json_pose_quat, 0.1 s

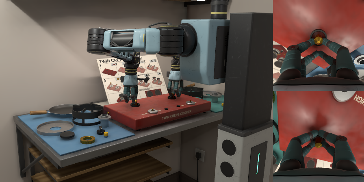R 421 -154 85, 0 0 -100, -37 93 0, 0, tips 19 -8 128, 19 6 127, -19 15 131, -19 -16 131. L 458 118 84, 0 1 -100, -66 75 0, 13, tips 19 14 130, 19 -14 130, -19 -4 127, -19 6 127. Base. Camera -664 938 464, 77 -59 -23, -60 -80 1
{"right": {"position": [0.421, -0.154, 0.085], "rotation": [0.002, 0.188, -0.982, 0.001], "gripper": 0.000, "thumb": [0.019, -0.008, 0.128], "index": [0.019, 0.006, 0.127], "middle": [-0.019, 0.015, 0.131], "ring": [-0.019, -0.016, 0.131]}, "left": {"position": [0.458, 0.118, 0.084], "rotation": [0.003, -0.351, 0.936, 0.003], "gripper": 0.013, "thumb": [0.019, 0.014, 0.130], "index": [0.019, -0.014, 0.130], "middle": [-0.019, -0.004, 0.127], "ring": [-0.019, 0.006, 0.127]}, "base": [0.000, 0.000, 0.000]}

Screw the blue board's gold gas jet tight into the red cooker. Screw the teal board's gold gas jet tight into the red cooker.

{"right": {"position": [0.421, -0.144, 0.084], "rotation": [0.003, -0.055, -0.998, 0.001], "gripper": 0.011, "thumb": [0.019, -0.014, 0.130], "index": [0.019, 0.014, 0.130], "middle": [-0.019, 0.011, 0.130], "ring": [-0.019, -0.012, 0.130]}, "left": {"position": [0.457, 0.116, 0.084], "rotation": [0.002, -0.350, 0.937, 0.002], "gripper": 0.000, "thumb": [0.019, -0.004, 0.122], "index": [0.022, 0.014, 0.114], "middle": [-0.019, 0.014, 0.116], "ring": [-0.019, -0.013, 0.116]}}
